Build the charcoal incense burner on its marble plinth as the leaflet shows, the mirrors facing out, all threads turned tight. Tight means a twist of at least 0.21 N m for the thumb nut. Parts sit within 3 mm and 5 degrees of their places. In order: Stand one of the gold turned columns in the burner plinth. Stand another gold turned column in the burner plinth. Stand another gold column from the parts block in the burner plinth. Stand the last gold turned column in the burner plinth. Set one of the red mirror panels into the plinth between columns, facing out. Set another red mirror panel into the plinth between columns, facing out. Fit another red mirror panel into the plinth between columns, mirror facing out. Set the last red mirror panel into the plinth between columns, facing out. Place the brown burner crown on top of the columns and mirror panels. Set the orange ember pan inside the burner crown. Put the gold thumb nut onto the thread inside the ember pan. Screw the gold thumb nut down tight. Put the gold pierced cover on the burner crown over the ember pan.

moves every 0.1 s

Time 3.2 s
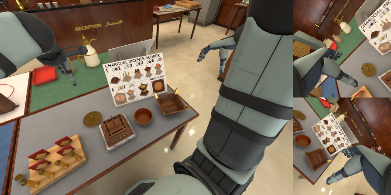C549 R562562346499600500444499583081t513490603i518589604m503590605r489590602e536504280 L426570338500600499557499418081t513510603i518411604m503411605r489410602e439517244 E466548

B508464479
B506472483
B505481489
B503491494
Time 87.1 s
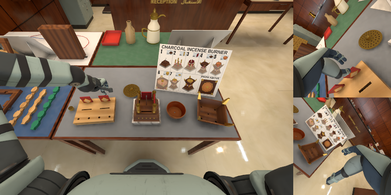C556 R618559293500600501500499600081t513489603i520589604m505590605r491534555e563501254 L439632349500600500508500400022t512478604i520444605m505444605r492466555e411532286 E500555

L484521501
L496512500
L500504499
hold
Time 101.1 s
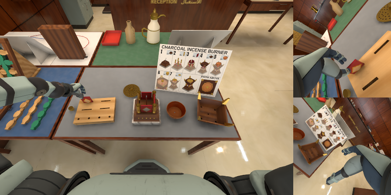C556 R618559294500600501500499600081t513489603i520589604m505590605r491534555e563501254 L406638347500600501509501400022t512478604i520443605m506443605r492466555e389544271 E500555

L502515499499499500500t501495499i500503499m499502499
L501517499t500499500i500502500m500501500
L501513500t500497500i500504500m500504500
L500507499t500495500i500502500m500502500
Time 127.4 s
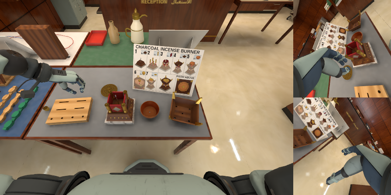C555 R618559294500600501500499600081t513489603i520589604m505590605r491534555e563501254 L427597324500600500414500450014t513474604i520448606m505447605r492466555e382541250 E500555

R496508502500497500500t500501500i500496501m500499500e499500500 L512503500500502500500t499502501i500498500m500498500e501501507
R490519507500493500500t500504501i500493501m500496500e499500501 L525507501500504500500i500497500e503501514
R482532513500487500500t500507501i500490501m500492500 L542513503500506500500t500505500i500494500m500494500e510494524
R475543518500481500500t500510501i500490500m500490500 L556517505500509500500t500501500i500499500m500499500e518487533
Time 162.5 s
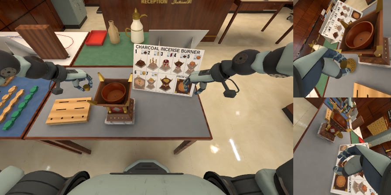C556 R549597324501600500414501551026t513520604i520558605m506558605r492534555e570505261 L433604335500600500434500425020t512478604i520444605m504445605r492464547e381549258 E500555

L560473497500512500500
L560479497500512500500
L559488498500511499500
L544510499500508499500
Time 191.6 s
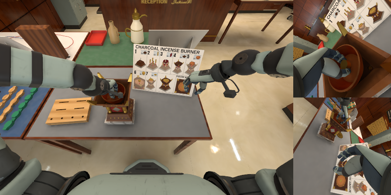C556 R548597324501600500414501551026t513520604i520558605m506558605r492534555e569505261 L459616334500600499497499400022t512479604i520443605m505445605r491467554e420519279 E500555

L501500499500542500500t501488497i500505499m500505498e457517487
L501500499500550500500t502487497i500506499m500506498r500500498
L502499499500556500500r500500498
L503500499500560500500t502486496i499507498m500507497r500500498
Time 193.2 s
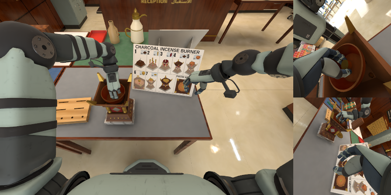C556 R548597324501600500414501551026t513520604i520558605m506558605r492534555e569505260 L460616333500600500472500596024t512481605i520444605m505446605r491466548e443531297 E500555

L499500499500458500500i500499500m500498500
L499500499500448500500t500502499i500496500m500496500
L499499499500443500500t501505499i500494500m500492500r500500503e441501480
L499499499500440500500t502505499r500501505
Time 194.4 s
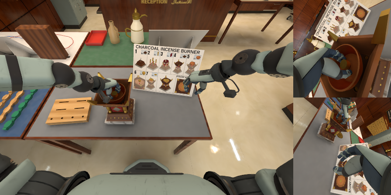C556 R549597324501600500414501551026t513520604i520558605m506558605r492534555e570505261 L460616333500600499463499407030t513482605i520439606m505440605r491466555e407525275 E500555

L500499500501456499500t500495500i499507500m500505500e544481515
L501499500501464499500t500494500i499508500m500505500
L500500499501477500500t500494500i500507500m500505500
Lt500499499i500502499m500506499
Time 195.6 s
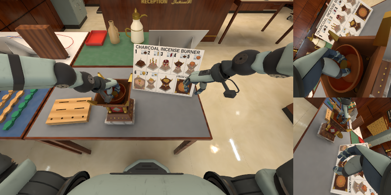C556 R549597324501600500414501551026t513520604i520558605m506558605r492534555e570505261 L460616334500600499449499414020t512478604i520445606m504446605r492466551e409523275 E500555

L502500498500558500500
L502500498500560500500r500500498
L502499498500561500500
L503499498500561500500
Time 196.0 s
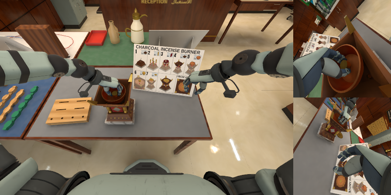C556 R549597324501600500414501551026t513520604i520558605m506558605r492534555e570505261 L461616334500600500401500485020t512478605i520445606m504446605r492466549e405530278 E500555

L503499497500560500500r500499498
L503499497500560500500
L502499497500561501500
L502499497500559501500
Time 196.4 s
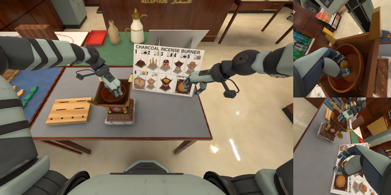C556 R549597324501600500414501551026t513520604i520558605m506558605r492534555e570505260 L461616333500600500425500566020t513479605i520446606m504446605r491465547e422531291 E500555

L502499497500556501500t502480494i499511497m500507497r500499499
L501499497500549501500t500491498i499505499m500503499
L501499497500540501500t499500500i499500500m500499500r500500501
L501499497500516500500t499500500i499499500r500501501
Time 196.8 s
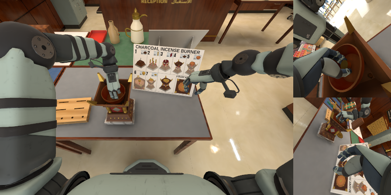C556 R549597324501600500414501551026t513520604i520558605m506558605r492534555e569505260 L460616333500600500480500598023t514481605i520445606m504446605r492465547e443532296 E500555

L501500498500488500500t499500500m500498500
L500500499500464500500t499499499i500499499
L499500499500451500500t499500499i500498499m500497500
L499499499500444500500t500504499i500494500m500494500r500500501
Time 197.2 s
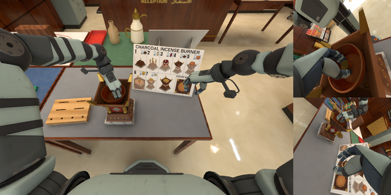C556 R549597324501600500414501551026t513520604i520558605m506558605r492534555e569505260 L461616333500600500433500574027t512483605i520443605m504444605r491465548e431532294 E500555

L499499498500441500500t501505499i500492500m500493500r500501504e442500476
L499499499501439500500i500494500m501494500r500501505
L499499500501440500500t500501500i500497500r500501505
L499499500500440499500t500498501r500500504
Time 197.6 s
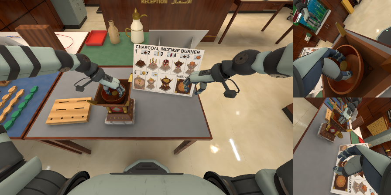C556 R549596324501600500414501551026t513520604i520558605m506558605r492534555e570505261 L461617333500600500400500495037t513487604i520436605m505437605r492467553e410531283 E500555

L499499500500440499500
L499499500501440500500
L499499500501440500500i500501500r500500501
L499499500501443500500t500496500i500505500m500504500e519483500
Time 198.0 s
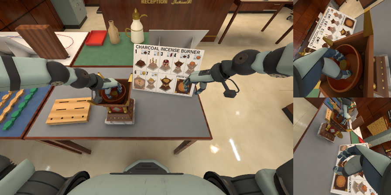C556 R549596324501600500414501551026t513520604i520558605m506558605r492534555e570505261 L460617333500600499440499420035t513485605i520437605m505437605r492466555e404527274 E500555

L500498500501448500500t500494500e530482509
L500499500501454500500i500505500m500505500
L500499500501461499500t500495500i500506500m500505500
L500499499501471499500t500495500i500506500m500505500
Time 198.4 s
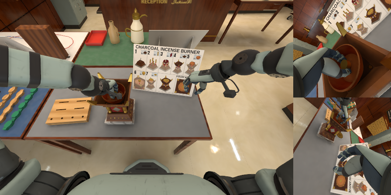C556 R549597324501600500414501551026t513520604i520558605m506558605r492534555e569505261 L459617334500600500493500400025t513480605i520442606m505442605r492466555e419519278 E500555

L500499499500485500500t500500499i500501500m500505501
L500500499m500502500
L500500499500499500500t502491498i499506499m500503499r500500499
Lt502483496i499509498m500505497r500500498
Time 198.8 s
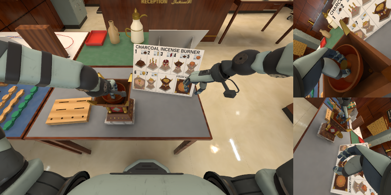C556 R549597324501600500414501551026t513520604i520558605m506558605r492534555e570505261 L460616334500600500507500400022t512479604i520444606m505445605r492466555e425517279 E500555

Lt502483496
L500499499500507500500t502484496i499509497m500506497r500500497
L501499499500519500500
L501500499500533500500t503484496r500500498e461513489
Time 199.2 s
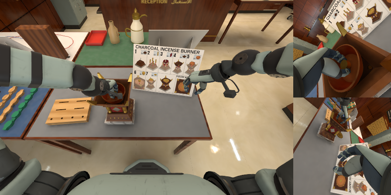C556 R549597324501600500414501551026t513520604i520558605m506558605r492534555e569505261 L460617333500600500489500401021t511478604i520444606m506445605r492466552e420519278 E500555

L501499498500544500500t503483495i499510497r500500498
L502499498499551500500t504479494i499511497m499508497r500500498
L503500498500557500500r500500498
L503499498500560500500i498512497r500499498
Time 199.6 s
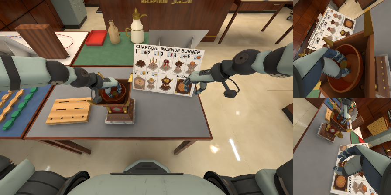C556 R549596324501600500414501551026t513520604i520558605m506558605r492534555e570505261 L461616333500600499431499428020t511478604i520444606m505445605r492466550e404527274 E500555

L503499498500561501500r500499498
L504500497500561501500
L504500497500561500500
L503499496500561500500r500499499
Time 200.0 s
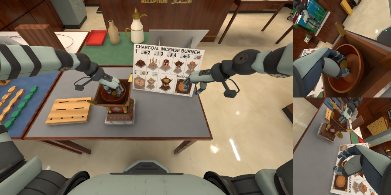C556 R549596324501600500414501551026t513520604i520558605m506558605r492534555e570505260 L461616333500600500402500520020t512479605i520445606m505446604r492465548e411530283 E500555

L503499496500561500500
L503500496499559501500
L502499496499558501500
L502499496500553501500t502486497i499507498m500503499
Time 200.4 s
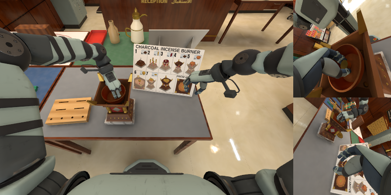C556 R549596324501600500414501551026t513520604i520558605m506558605r492534555e569505260 L460616333501600500451500587020t513479605i520445606m505447604r492464547e432531294 E500555

L501499496500544501500t500498500i500501500m500501500
L501499496500527501500t499500500i500499500m500499500
L501500497500499501500t499500500m500498500
L500500498500473500500t498499499i500499500
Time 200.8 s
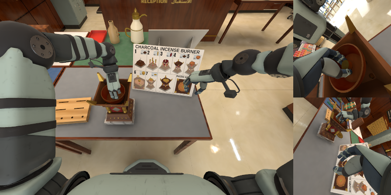C556 R548596324501600500414501551026t513520604i520558605m506558605r492534555e569505260 L460616333500600500470500596025t513483605i520444606m505446604r492464547e443531296 E500555

L499500499500455500500t499499499i500498500m500498500
L499500500500446500500t500501499i500495500m500496500
L499500499500441500500t501504499i500493499m500492500r500501503
L499499499500439500500t502503500i500494500m500493501r500501504e444499473
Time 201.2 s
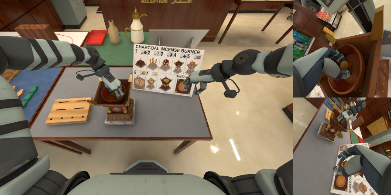C556 R549596324501600500414501551026t513520604i520558605m506558605r492534555e570505260 L461616333500600500412500547033t512485604i520439605m505440604r492465549e423531291 E500555

L499499499500439500500t501502500r500501505
L499499500500440500500t501499500i500499500r500501505
L499499500501440500500m501499500r500501504
L499499500501440500500
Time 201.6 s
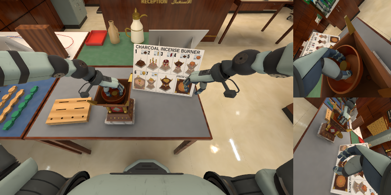C556 R549596324501600500414501551026t513520604i520558605m506558605r492534555e570505261 L461617333500600499408499461035t513485604i520437605m505437605r492466554e405529278 E500555

L499499500501440500500t500499500
L499499500501441500500t500497500i500503500m500503500r500500501e512485496
L499499500501444499500t500495500i500505500m500505500e525484506
L500499500501449499500e532487515
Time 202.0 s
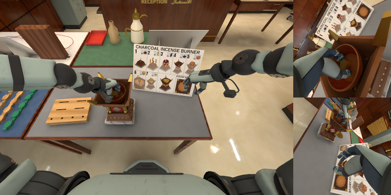C556 R549597324501600500414501551026t513520604i520558605m506558605r492534555e570505261 L460617333500600499468500405029t513482604i520440605m505440605r492467555e408524275 E500555

L500499500501457500500t500496500i500505500m500505500
L500499500501467500500t500496500i500505500m500505500e540489514
L500499499500482500500i500505500m500505500
L500499498500494500500t500501500i500501500m500505500
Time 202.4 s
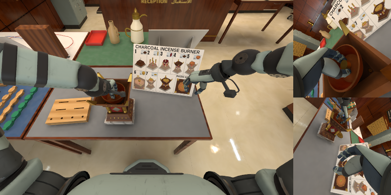C556 R548596324501600500414501551026t513520604i520558605m506558605r492534555e569505261 L459616333500600500506500400023t512480605i520444606m505444606r492467556e421519280 E500555

Lt501495499i500503499m500503499
Lt502487497i499507498m500506497r500500498
L500500499500503500500t502478493i498511496m499509495
L501500499500511500500t503470488i498516494m499514493r500500497
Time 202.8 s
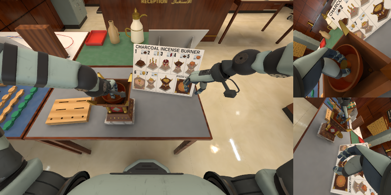C556 R549596324501600500414501551026t513520604i520558605m506558605r492534555e569505261 L459616333500600500503500400021t512478604i520444605m505446605r492466554e422519280 E500555

L500499499500519500500
L500499499500523500500t504471488i498516495m500514494r500500498
L501499499500524500500r500500498
L501499499500524500500t503476491i497514496m499512495r500500498
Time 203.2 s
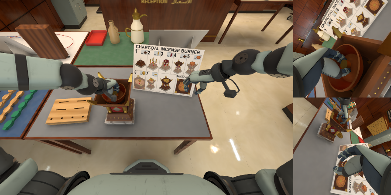C556 R549596324501600500414501551026t513520604i520558605m506558605r492534555e570505261 L460616333500600500470500405020t513477604i520444605m506446605r492466551e411524277 E500555

L502499499500524500500t502480493i498512496m499510496r500500498
L502499499500524500500t502479493i498513496r500500498
L502499498500524500500r500499498
L502499498500524500500t502475491i498514495m500511495r500499498
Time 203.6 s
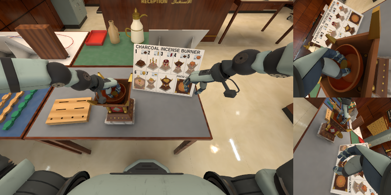C556 R549596324501600500414501551026t513520604i520558605m506558605r492534555e570505261 L460616334500600500439500421020t513478604i520444605m505446605r492466549e402529274 E500555

L502499498500524500500t503472489i498516494m500513494
L502499498500524500500t503471488r500499499
L502499498500524501500r500499499
L503499497500524501500m499513494
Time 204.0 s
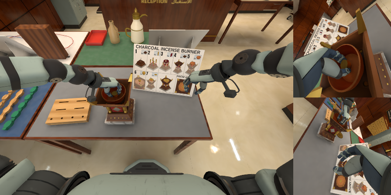C556 R549596324501600500414501551026t513520604i520558605m506558605r492534555e570505260 L460616334500600500416500446020t513478604i520445605m506446605r492465548e400532274 E500555

L503499497499524500500r500499499
L503499497499524500500
L503499496500524500500e507504512
L503499496500524501500t500470488e509503513
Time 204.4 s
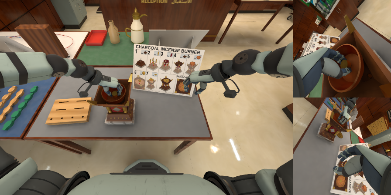C556 R549597324501600500414501551026t513520604i520558605m506558605r492534555e570505260 L461617333500600500402500478020t515478604i519445605m505447605r492464547e402533277 E500555

L503499496499523501500
L503499496499517500500
L503499496500511500500
L502499496500509500500
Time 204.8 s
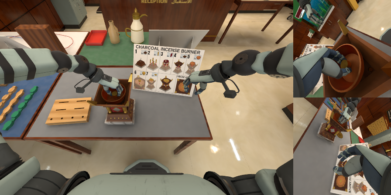C556 R549597324501600500414501551026t513520604i520558605m506558605r492534555e570505260 L461617333500600501400500500019t515478604i519445605m504448604r492464547e405533281 E500555

L502499496499509501500
L501499498500499500500t498470488m500511495
hold
hold
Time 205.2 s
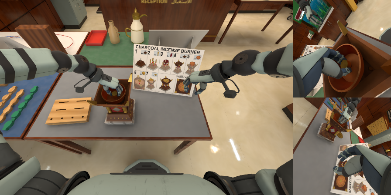C556 R549597324501600500414501551026t513520604i520558605m506558605r492534555e570505260 L460617334501600501400501500019t515478604i519445605m504448605r492464547e405533282 E500555

Lt497470488
hold
L501499498500501501500
L501499498500507501500
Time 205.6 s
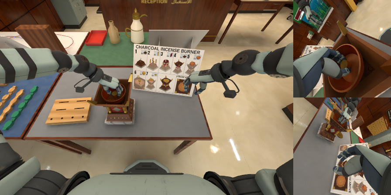C556 R549597324501600500414501551026t513520604i520558605m506558605r492534555e570505261 L461617334500600501400500502019t513478604i519445605m504447605r492464547e406533282 E500555

L502499499500514500500
L502499499500512500500
L501499499500506500500
hold
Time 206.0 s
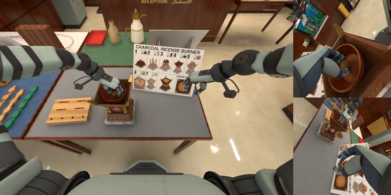C556 R549597324501600500414501551026t513520604i520558605m506558605r492534555e570505261 L461617334501600501401501515019t513478604i520445605m504447605r492464547e408533284 E500555

hold
hold
L501499498500508500500t498470488
L502499498500515500500
L502499499500512500500
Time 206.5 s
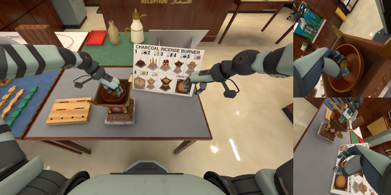C556 R549597324501600500414501551026t513520604i520558605m506558605r492534555e570505261 L461617334501600501403501522019t513478604i519445605m504447605r492464547e411533286 E500555

hold
L501499498500502500500
hold
Lt497470488
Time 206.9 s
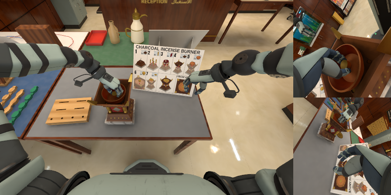C556 R549597324501600500414501551026t513520604i520558605m506558605r492534555e570505261 L461617334501600500405501530019t513478604i519445605m504448605r492464547e412533287 E500555

hold
hold
L501499499500508500500
L501499499500515500500
L502499498500512500500
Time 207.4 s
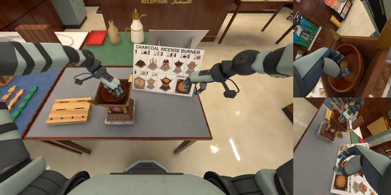C556 R549597324501600500414501551026t513520604i520558605m506558605r492534555e570505261 L461617334501600500408501539019t513478604i519445605m504447605r492464547e415533288 E500555

hold
L501499498501502500500
hold
Lt496470487
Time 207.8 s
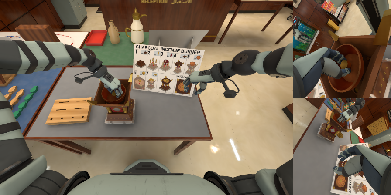C556 R549597324501600500414501551026t513520604i520558605m506558605r492534555e570505261 L461617334501600501410500544019t513478604i519445605m504448605r492464547e416532289 E500555

L501499499
hold
hold
L501499499500505500500
L501499498500510500500
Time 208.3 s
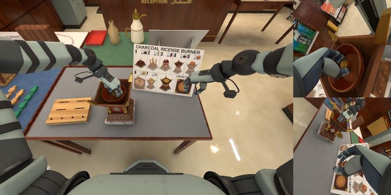C556 R549597324501600500414501551026t513520604i520558605m506558605r492534555e570505261 L461617334501600501412501547019t512478604i519445605m504448605r492464547e416533289 E500555

L501499498500508500500
hold
hold
L501499499500501500500
hold
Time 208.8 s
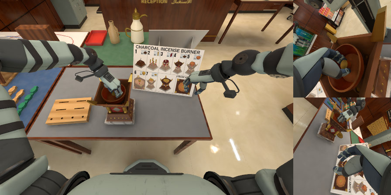C556 R549597324501600500414501551026t513520604i520558605m506558605r492534555e570505261 L461617334501600500414501551019t512478604i519445605m504448605r492464547e418532290 E500555

hold
L501499498500506500500
L501499498500510500500
L501499498500508500500
